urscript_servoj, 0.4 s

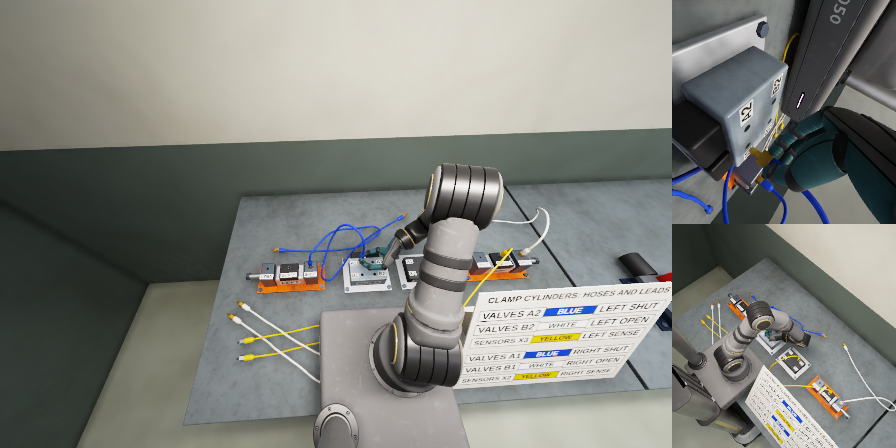R joints 11 33 -13 122 44 89 112, 321 52 937, 29 86 -41, -96 25 -14, 8, tips 14 28 105, 20 49 105, 5 48 105. Torso joints 581. Base. Camera 12 154 1543, 59 -3 -81, -6 -100 0
servoj([0.1837, 0.5771, -0.2346, 2.1232, 0.7760, 1.5578, 1.9618])
rq_move(230)
set_thumb([0.014, 0.028, 0.105])
set_index([0.020, 0.049, 0.105])
set_middle([0.005, 0.048, 0.105])
set_torso([0.581])
set_base([0.000, 0.000, 0.0000])

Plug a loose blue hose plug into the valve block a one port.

servoj([0.1866, 0.6134, -0.2303, 2.1134, 0.7826, 1.5358, 1.9403])
rq_move(255)
set_thumb([0.015, 0.044, 0.100])
set_index([0.018, 0.041, 0.102])
set_middle([0.005, 0.040, 0.101])
set_base([0.000, 0.000, -0.0003])
